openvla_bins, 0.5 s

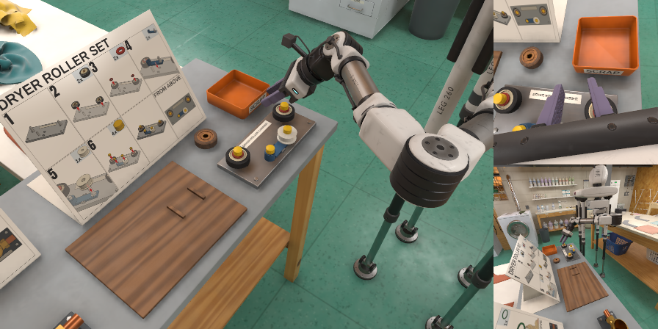R 57 -169 1048, -65 31 69, 33 -71 63, 36. Base. Camera 763, 1 -67 -74

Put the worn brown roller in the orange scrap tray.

45 161 107 128 109 109 176 128 128 128
